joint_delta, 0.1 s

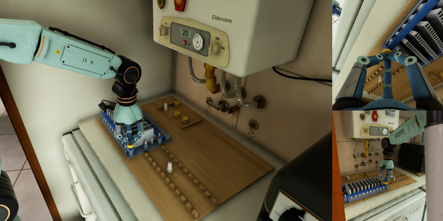R joints -5 -5 112 1 60 -4, 374 38 87, 1 3 -100, 99 14 1, 5, tips 0 -11 146, 10 5 147, -9 5 146. Torso joints 105. Base. Camera 119 -526 580, 50 69 -53, 82 -58 1

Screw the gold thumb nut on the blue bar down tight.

R502499502505497225501t500500500i500500500m500500500 B500500500
